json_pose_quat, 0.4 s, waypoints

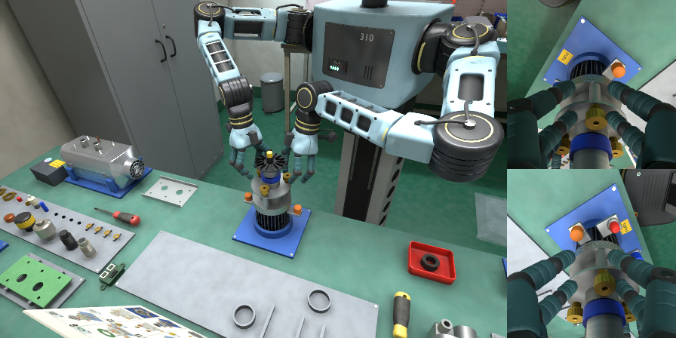R 427 -85 193, 2 21 -98, -100 10 1, 32, tips 19 -24 131, 19 24 131, -19 33 132, -19 -24 131. L 360 12 191, 18 -9 -98, 48 88 1, 32, tips 18 24 131, 19 -24 131, -19 -23 131, -19 25 131. Base. Camera 825 424 693, -49 -62 -61, -75 66 -8
{"right": {"position": [0.427, -0.085, 0.193], "rotation": [0.076, -0.667, 0.737, 0.073], "gripper": 0.032, "thumb": [0.019, -0.024, 0.131], "index": [0.019, 0.024, 0.131], "middle": [-0.019, 0.033, 0.132], "ring": [-0.019, -0.024, 0.131]}, "left": {"position": [0.360, 0.012, 0.191], "rotation": [0.101, 0.245, 0.964, -0.023], "gripper": 0.032, "thumb": [0.018, 0.024, 0.131], "index": [0.019, -0.024, 0.131], "middle": [-0.019, -0.023, 0.131], "ring": [-0.019, 0.025, 0.131]}, "base": [0.000, 0.000, 0.000]}

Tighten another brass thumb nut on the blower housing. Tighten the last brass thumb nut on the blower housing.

{"right": {"position": [0.416, -0.085, 0.192], "rotation": [0.068, -0.739, 0.666, 0.075], "middle": [-0.019, 0.023, 0.131]}, "left": {"position": [0.363, 0.013, 0.191], "rotation": [0.101, 0.173, 0.980, -0.018], "middle": [-0.019, -0.024, 0.131], "ring": [-0.019, 0.024, 0.131]}, "base": [0.000, 0.000, 0.001]}
